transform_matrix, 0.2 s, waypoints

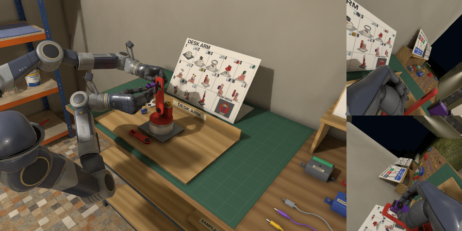R 561 -105 215, 99 -15 8, -15 -99 2, 15, tips 16 31 124, 23 62 125, 6 61 125, -10 44 56, -22 42 51. L 667 -68 196, -46 -86 -22, -88 47 0, 0, tips 21 -44 81, 17 -47 124, 6 -44 75, -10 -40 66, -22 -39 60. Base. Camera -7 -727 657, 63 55 -55, 67 -74 3
right matrix: -0.071 -0.152 0.986 0.561 0.033 -0.988 -0.150 -0.105 0.997 0.022 0.075 0.215; gripper: 0.015; thumb: 0.016 0.031 0.124; index: 0.023 0.062 0.125; middle: 0.006 0.061 0.125; ring: -0.010 0.044 0.056; little: -0.022 0.042 0.051
left matrix: -0.105 -0.881 -0.461 0.667 -0.192 0.473 -0.860 -0.068 0.976 -0.002 -0.219 0.196; gripper: 0.000; thumb: 0.021 -0.044 0.081; index: 0.017 -0.047 0.124; middle: 0.006 -0.044 0.075; ring: -0.010 -0.040 0.066; little: -0.022 -0.039 0.060
base: 0.000 0.000 0.000

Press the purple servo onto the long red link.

right matrix: -0.071 -0.152 0.986 0.561 0.034 -0.988 -0.150 -0.105 0.997 0.023 0.075 0.215; gripper: 0.000; thumb: 0.016 0.044 0.120; index: 0.022 0.055 0.123; middle: 0.006 0.055 0.122; little: -0.021 0.041 0.051
left matrix: -0.114 -0.878 -0.465 0.667 -0.210 0.479 -0.852 -0.069 0.971 0.000 -0.239 0.194; index: 0.018 -0.047 0.124; middle: 0.006 -0.044 0.074; ring: -0.010 -0.040 0.067; little: -0.022 -0.039 0.059
